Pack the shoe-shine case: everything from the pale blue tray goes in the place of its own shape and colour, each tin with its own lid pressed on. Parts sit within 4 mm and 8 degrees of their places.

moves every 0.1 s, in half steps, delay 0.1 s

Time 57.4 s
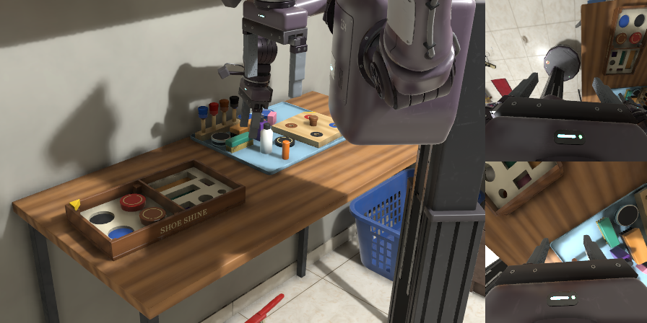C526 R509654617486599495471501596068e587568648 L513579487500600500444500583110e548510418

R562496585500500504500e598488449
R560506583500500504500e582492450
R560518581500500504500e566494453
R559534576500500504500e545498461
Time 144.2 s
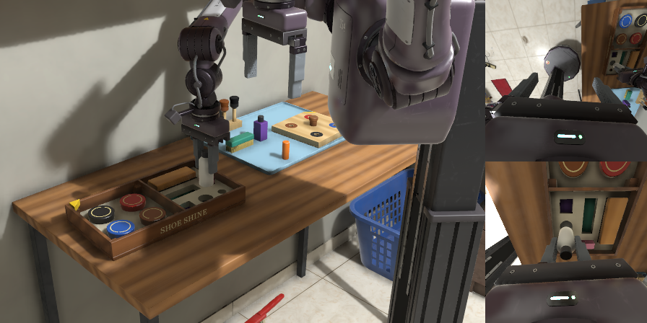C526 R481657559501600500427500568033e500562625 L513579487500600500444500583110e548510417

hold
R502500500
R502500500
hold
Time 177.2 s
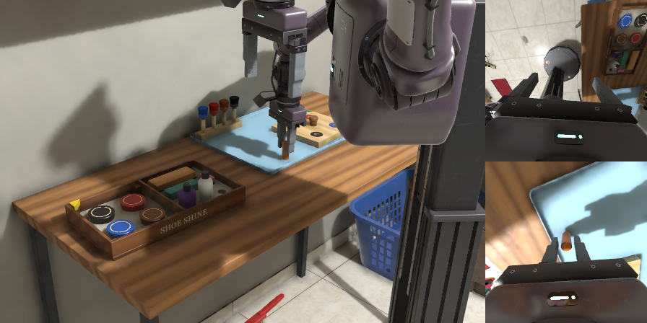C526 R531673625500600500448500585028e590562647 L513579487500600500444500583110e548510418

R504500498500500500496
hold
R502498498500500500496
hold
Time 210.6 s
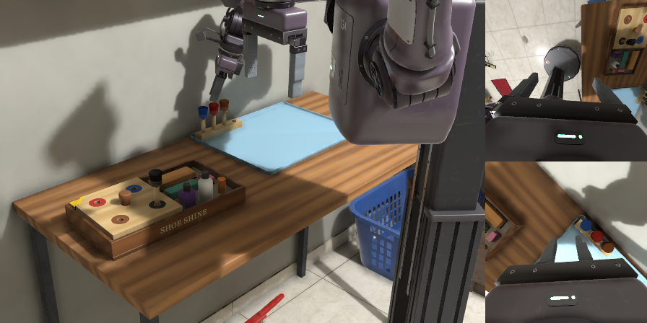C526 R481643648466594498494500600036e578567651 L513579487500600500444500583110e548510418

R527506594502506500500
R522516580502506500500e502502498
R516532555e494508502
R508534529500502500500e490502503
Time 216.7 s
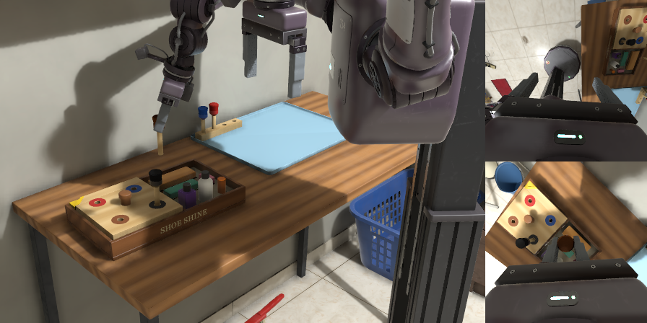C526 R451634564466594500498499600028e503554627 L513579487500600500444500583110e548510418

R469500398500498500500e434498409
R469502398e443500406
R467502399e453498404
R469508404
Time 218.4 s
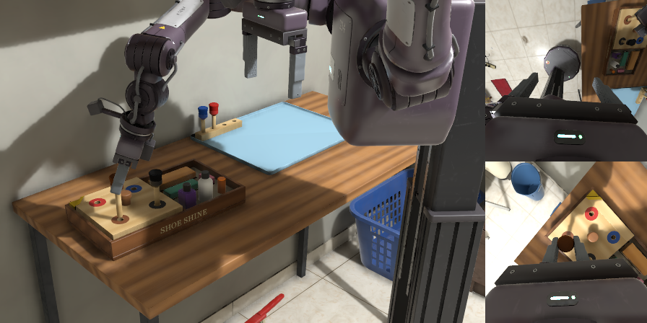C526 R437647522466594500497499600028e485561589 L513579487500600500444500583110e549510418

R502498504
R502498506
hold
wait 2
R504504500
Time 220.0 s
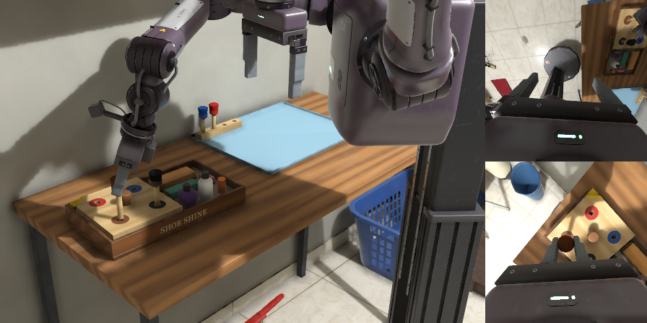C526 R437649522466594500497499600028e485561589 L513579487500600500444500583110e549510418

R502510502
R502516502
R502518502
R502516500
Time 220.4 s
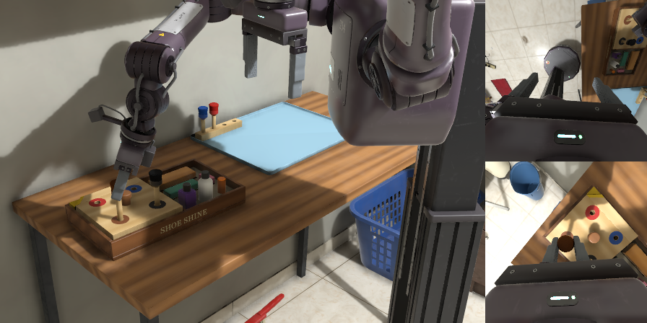C526 R437652522466594500497499600028e485563589 L513579487500600500444500583110e549510418

R502510500
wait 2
R504500502500500500510
R504500502500500500508
R502500502
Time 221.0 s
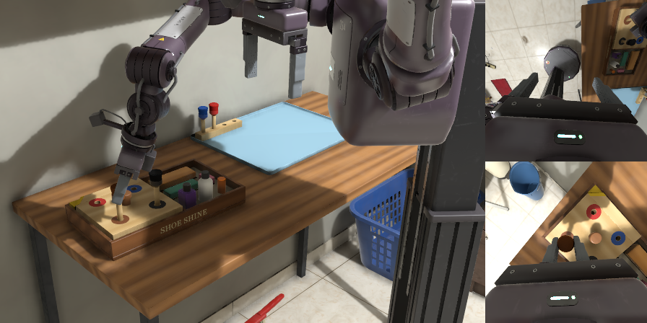C526 R437653522465594500497499600028e485564588 L513579487500600500444500583110e549510418

hold
hold
hold
R502490502
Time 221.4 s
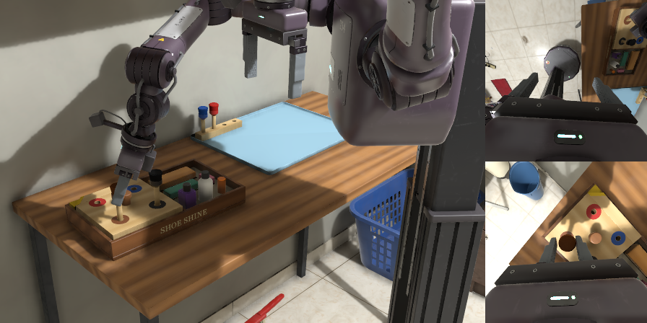C526 R437654522466594500497499600036e485564588 L513579487500600500444500583110e549510418

R502474500
R502454500
R502436502
R507438519
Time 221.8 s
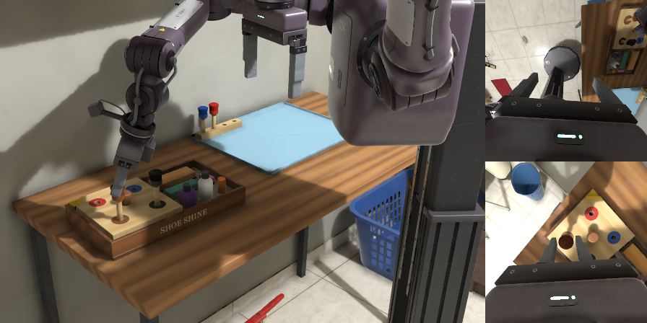C526 R437645522465594500496499600036e485560590 L513579487500600500444500583110e549510418

R515456545
R523478570
R528494588e526492582
R531502598500502500500e534498589
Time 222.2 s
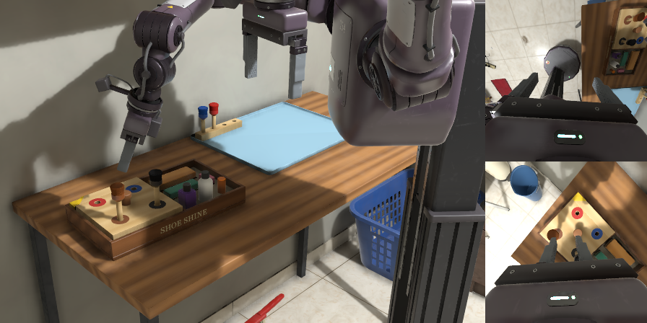C526 R441639536465594500496499600036e489557604 L513579487500600500444500583110e549510418

R533504599e542500589
R533504599
R533502597
R531502596
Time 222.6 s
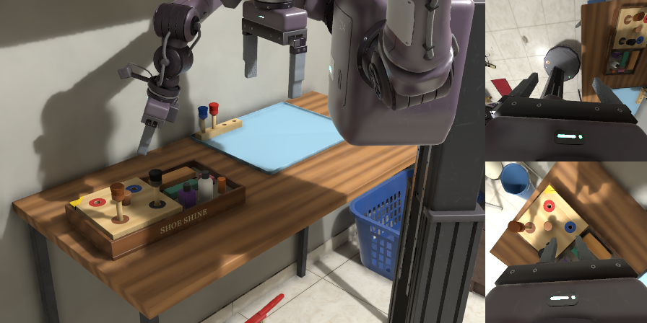C526 R448639558465594500497499600036e500557624 L513579487500600500444500583110e549510418

R531504598500502498500
R533504597
R533504597e582510564
R531504596e590508559
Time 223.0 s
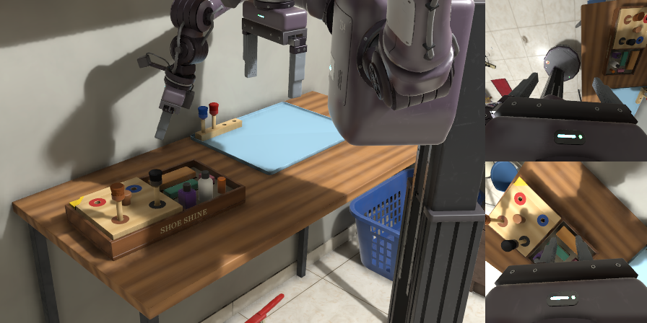C526 R455641580466594500498500600036e518560641 L513579487500600500444500583110e548510418

R531502596e589510549
R531502595500502500500
R531504595
R531504596
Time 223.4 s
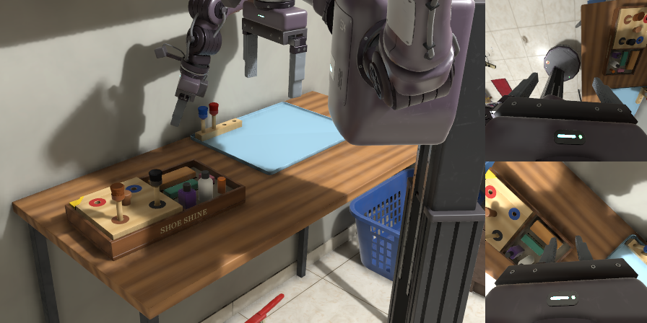C526 R461642602466594500499500600036e539563651 L513579487500600500444500583110e548510418

R531502596
R531502595
R531502595500502500500
R531502596
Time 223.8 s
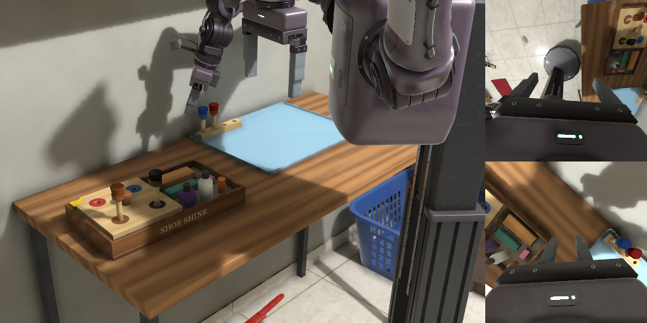C526 R468642624466594500499500600036e559567654 L513579487500600500444500583110e548510418

R531504596e560512496
R531502595e551516494
R531502595
R531504595
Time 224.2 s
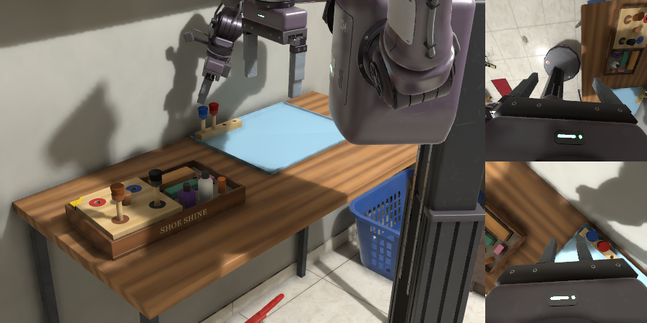C526 R474643646466594499499501600036e571570652 L513579487500600500444500583110e548510418

R531506595
R526514580500502500500
R518532553
R510536527
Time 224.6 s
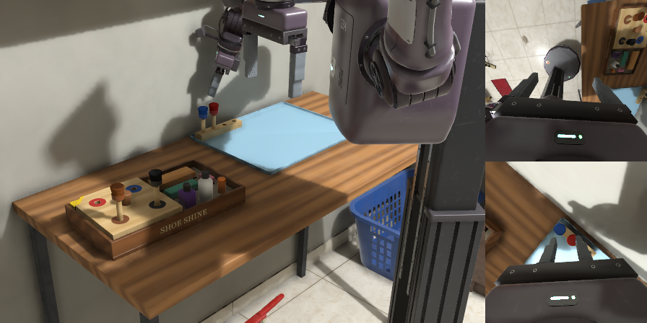C526 R479647663466594499500501600036e575569652 L513579487500600500444500583110e548510417

R505524508
R504512500
R502502498
hold
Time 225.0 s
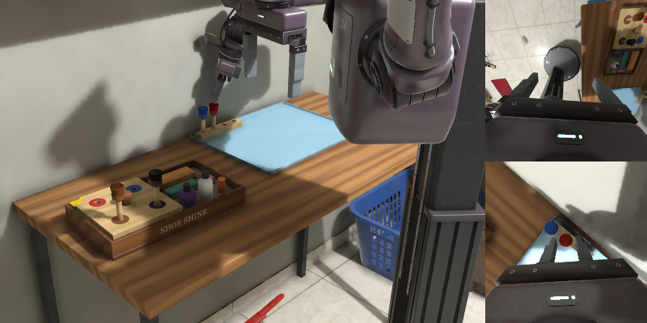C526 R480652665466594499500501600036e575569652 L513579487500600500444500583110e548510417

hold
hold
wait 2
R500498494e498508500
hold
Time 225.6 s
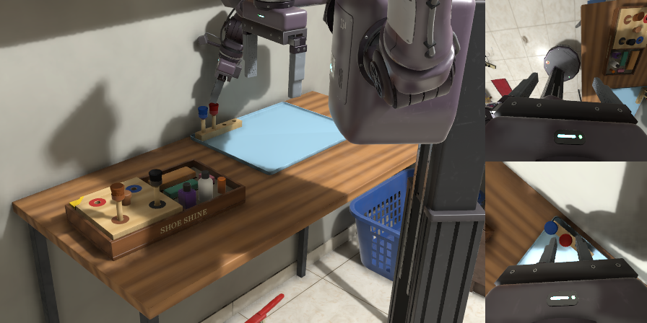C526 R480652666466594500500501600036e575569652 L513579487500600500444500583110e548510417

R502498496
hold
hold
R502514498502500500500
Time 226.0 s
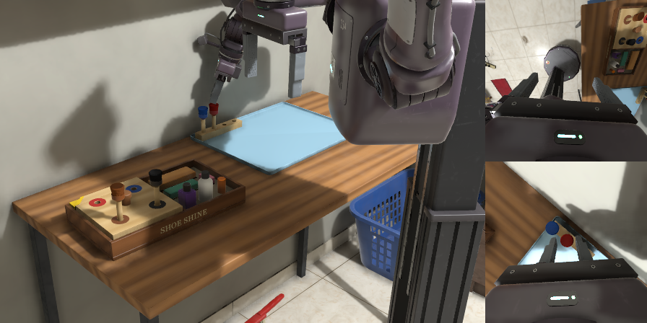C526 R480652665466594500500501600036e575570652 L513579487500600500444500583110e548510418

R502532500
R502540500
R502538498
R502526498
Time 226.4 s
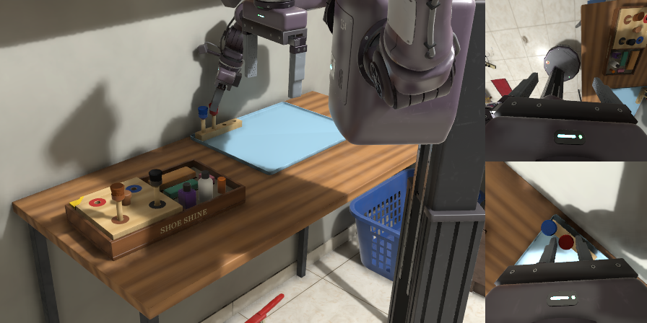C526 R480659665466594500500500600036e573570652 L513579487500600500444500583110e548510418

R502514498
hold
hold
hold
R502498498500500500495
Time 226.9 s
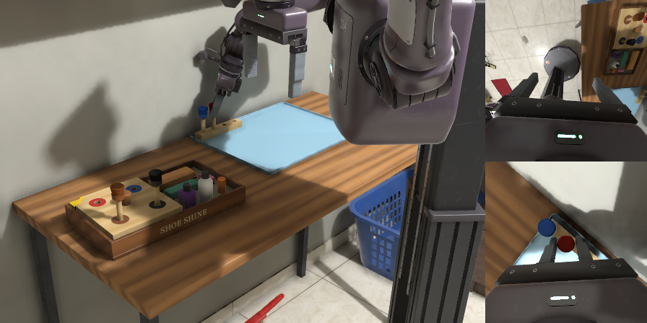C526 R480662665466594500500500600036e572569652 L513579487500600500444500583110e548510417

hold
hold
R502498498500500500495
hold
R502498498500500500495
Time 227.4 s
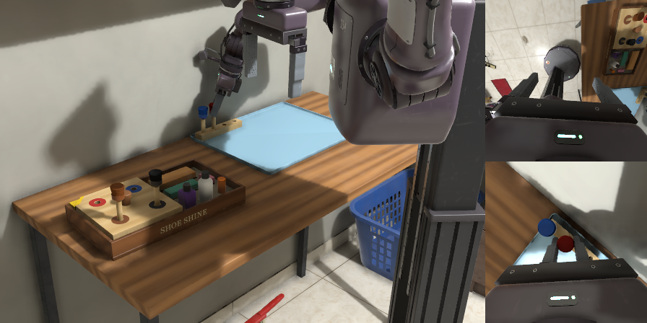C526 R480663665466594500500500600028e572569652 L513579487500600500444500583110e548510418

hold
R502498498500500500495
R502486498
R502466498
R502440498
R502414498e514506497
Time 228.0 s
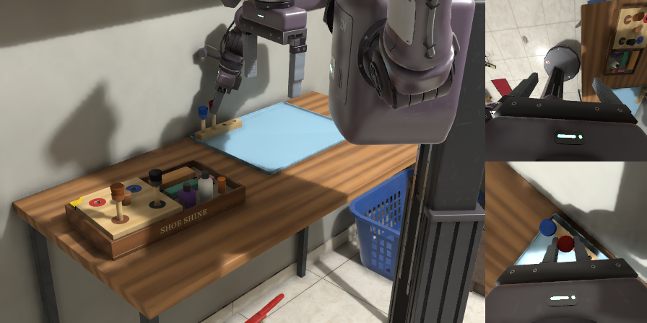C526 R480659665466594500500500600028e573569652 L513579487500600500444500583110e548510418

R498400494e506506498
R495396488
R485412465
R471446434
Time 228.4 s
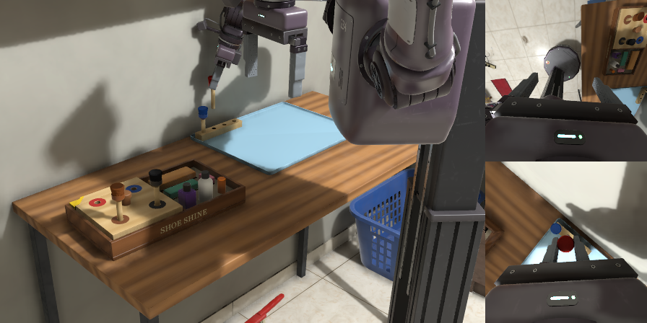C526 R479636663466594500501500600028e575570652 L513579487500600500444500583110e548510418

R460474413
R457494405500498500500
R455504400
R455506400
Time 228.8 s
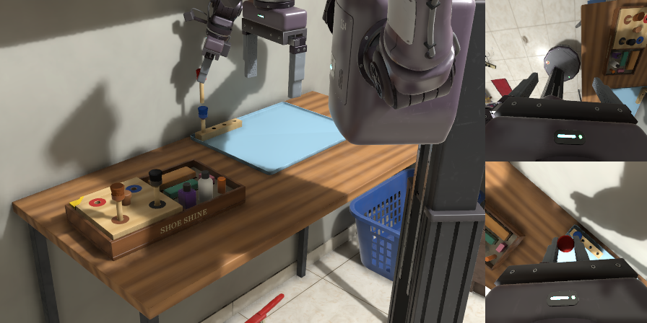C526 R470632644467594500500500600028e564567653 L513579487500600500444500583110e548510418

R457504403
R457504401
R457504401
R457504401500498500500
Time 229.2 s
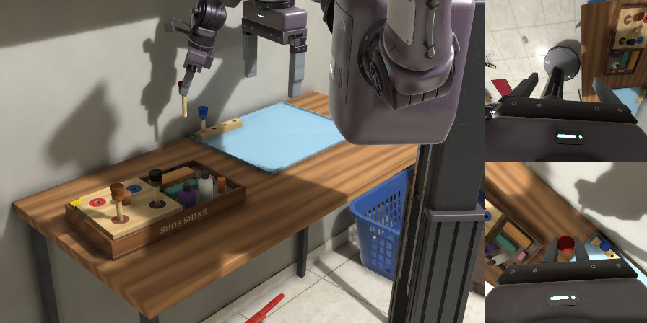C526 R460634622467594500500500600028e547564653 L513579487500600500444500583110e548510418

R457504403
R455504402e408488469
R455504402500498502500e407484461
R457504403e407488453
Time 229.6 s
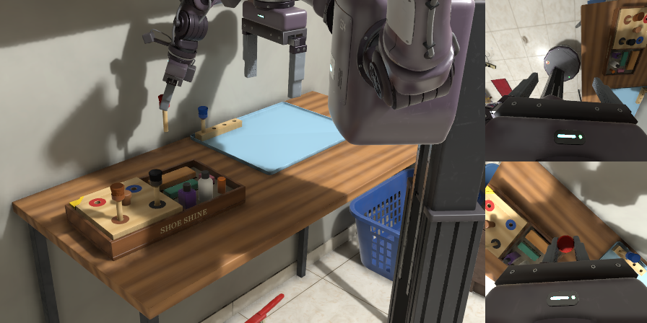C526 R449635600467594500499500600028e526562646 L513579487500600500444500583110e548510418

R457504403e410492445
R457504403e412496438
R457506403e417494430
R457506401500498500500
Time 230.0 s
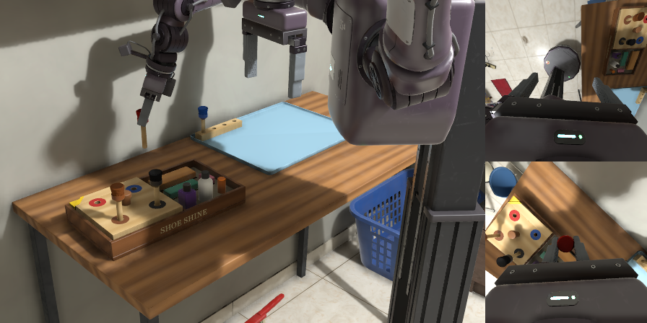C526 R440636581466594500498500600028e511560636 L513579487500600500444500583110e548510418

R455504402
R457504403
R457504405
R457506405500498502500
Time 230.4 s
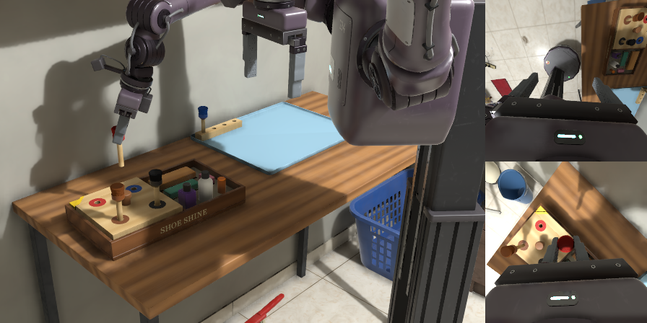C526 R429639556467594500498500600028e493561613 L513579487500600500444500583110e549510418

R464516417e462508415
R476536442e477516436
R486538469e485518459
R497528492
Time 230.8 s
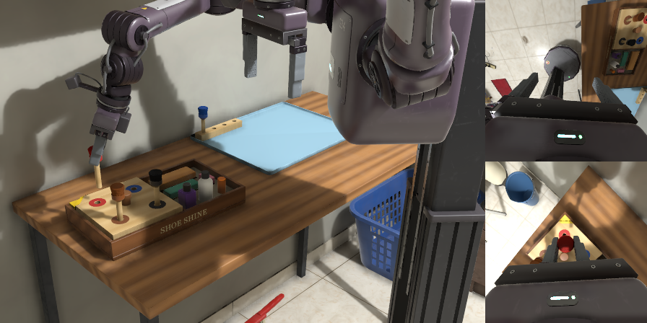C526 R422643541467594499497500600028e487562600 L513579487500600500444500583110e548510417

R500512500
hold
hold
hold
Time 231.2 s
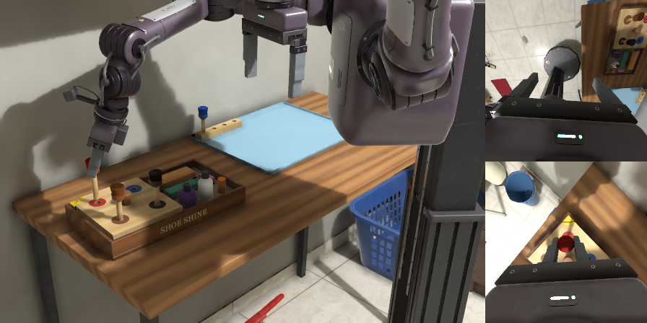C526 R421647539466594499497500600028e487564598 L513579487500600500444500583110e549510418

hold
hold
R504500504
R504500506
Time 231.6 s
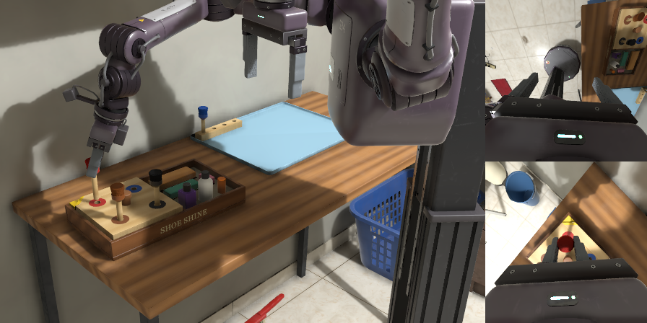C526 R421647539466594499497500600028e487564598 L513579487500600500444500583110e549510418

hold
hold
hold
R502502500
R504508500
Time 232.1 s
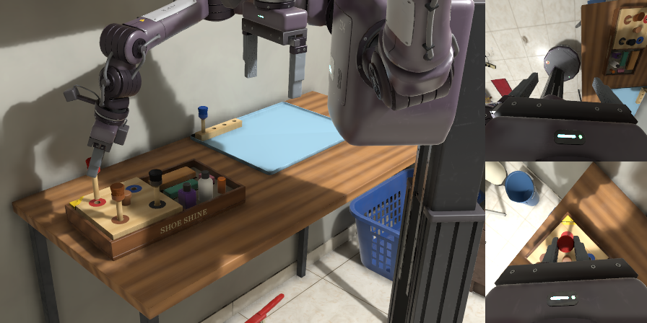C526 R421648540466594499497500600028e487565599 L513579487500600500444500583110e549510418

R504506500
hold
hold
R504500500
R504504500
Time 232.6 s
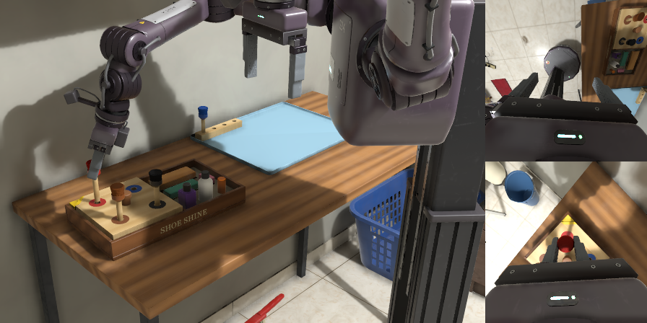C526 R421649540466594499497500600028e487565599 L513579487500600500444500583110e549510418

R504512500
R504518500
R502520502
R502516502
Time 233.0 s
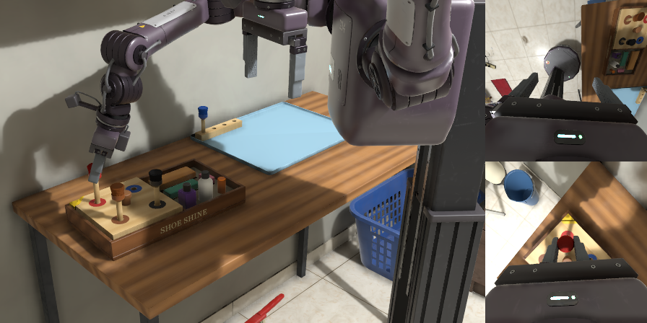C526 R422652540466594499497500600028e487567598 L513579487500600500444500583110e549510418

R502508500
hold
hold
R504500500500500500510
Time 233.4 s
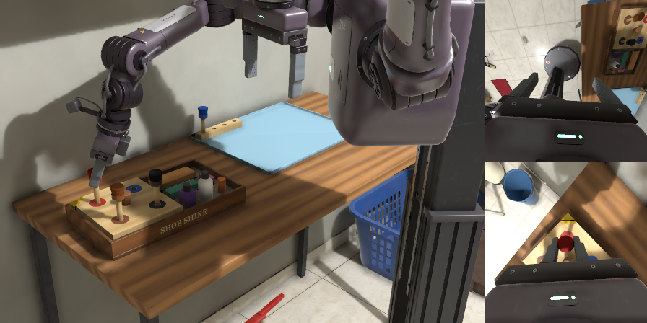C526 R421654540466594499497500600028e487568598 L513579487500600500444500583110e549510418

R504500500500500500508
hold
hold
R502490500
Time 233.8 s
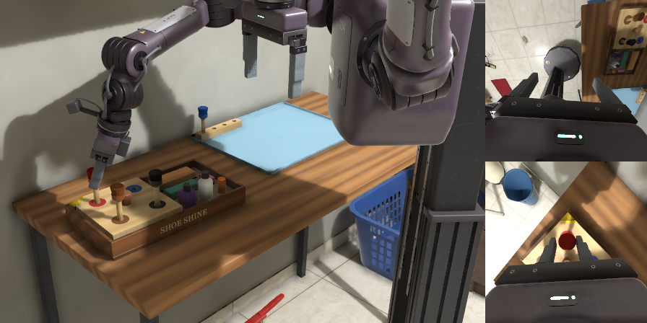C526 R422654540466594499497500600036e487568598 L513579487500600500444500583110e549510418

R502474502
R502454502
R502436502
R509438517500502500500e503468512
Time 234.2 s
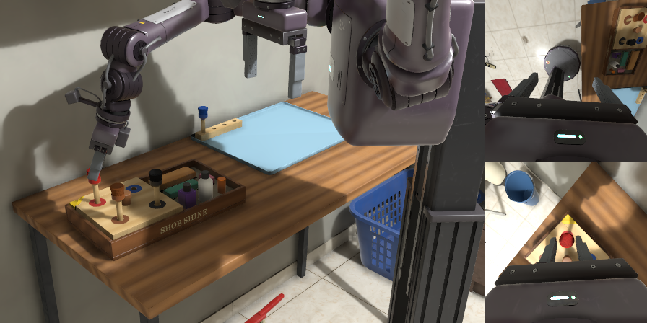C526 R422645540466594499497500600036e487564600 L513579487500600500444500583110e549510418

R521456544500504498500e513476537
R533478569498506498500e524490562
R538494587498508498500e533496573
R543502595500510498500
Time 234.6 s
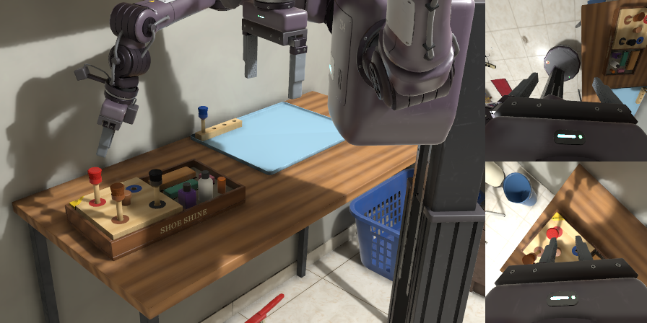C526 R427639553467594500501500600036e492560613 L513579487500600500444500583110e549510418

R545504596500510496500
R543504593498508496500
R543506593498508498500
R543504595500508498500
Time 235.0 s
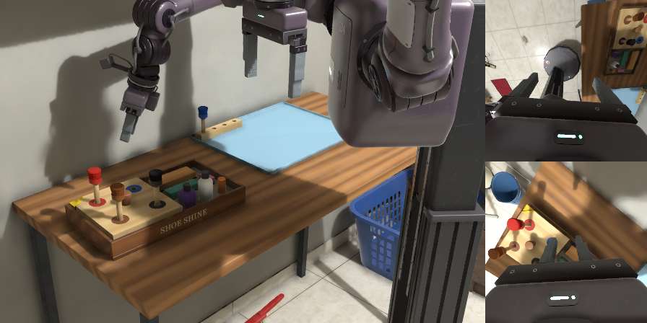C526 R437640575469595502508501600036e505562630 L513579487500600500444500583110e549511418

R545504596500510496500e562498557
R543504593500510498500
R544504591500508498500
R545506594500508496500
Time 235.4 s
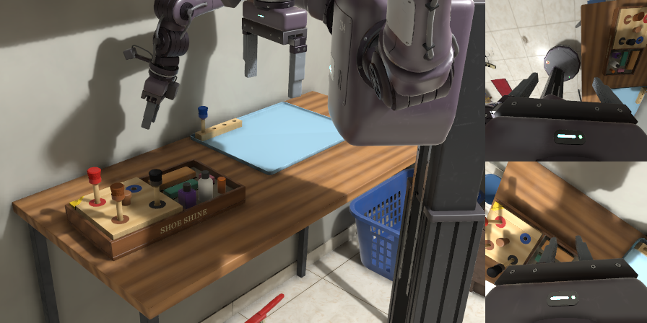C526 R446641597471596504515501599036e520563643 L513579487500600500444500583110e549510418

R543504593500510498500
R543504593500510498500
R544504591500510498500
R543502593500510498500
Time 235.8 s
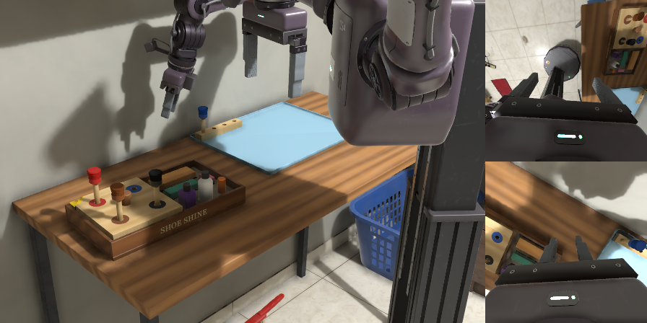C526 R455643618473596505523501597036e537565650 L513579487500600500444500583110e549510418

R543502593500508498500
R544504591500508498500
R544504591500510498500
R541504593500510498500
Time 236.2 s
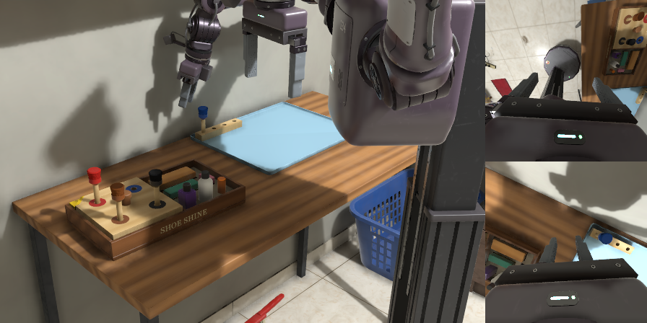C526 R465644639475597507529501596036e553566653 L513579487500600500444500583110e549510418

R542506591500510498500
R537516577502508498500
R526532552502504498500
R516536527
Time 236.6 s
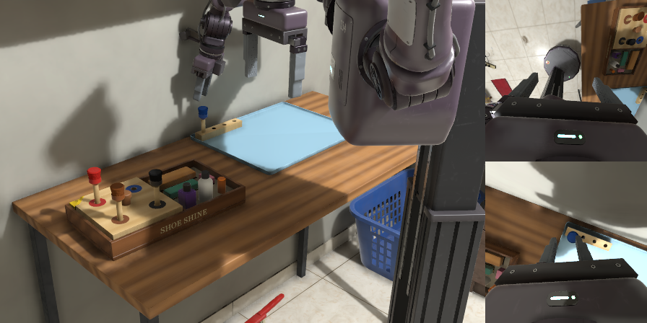C526 R472648657477597508534500594036e560566654 L513579487500600500444500583110e549510418

R507526509500502500500
R502512500
hold
hold
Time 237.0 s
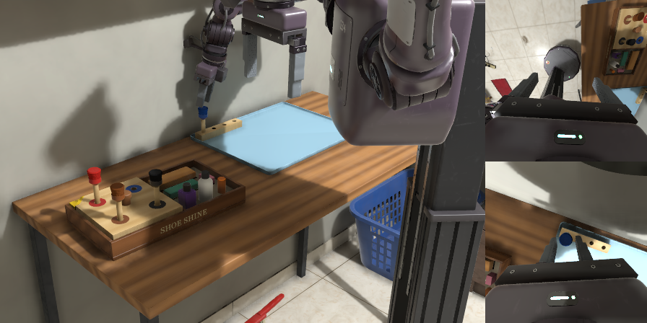C526 R473652658477597508535500594036e560566654 L513579487500600500444500583110e549510418

hold
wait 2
R500498494
hold
hold
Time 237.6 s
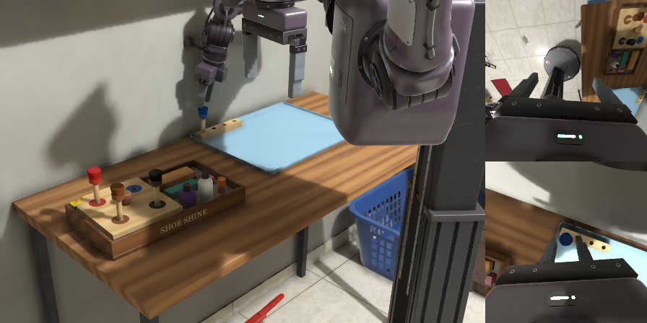C526 R473652658477597508535500594036e560566654 L513579487500600500444500583110e549510418

hold
R502514498
R502532500502500500500
R502538500
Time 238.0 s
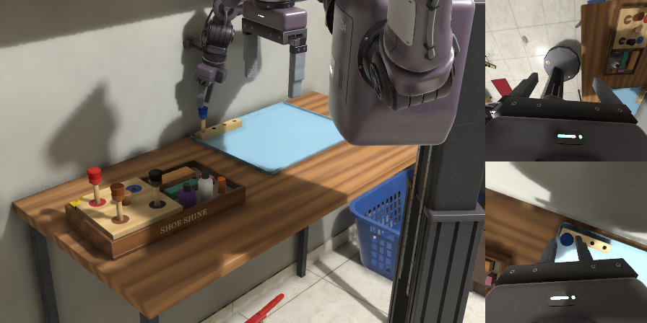C526 R473655658477597508535500594036e559566654 L513579487500600500444500583110e549510418

R502538498
R502526498
R502514498
R502504498
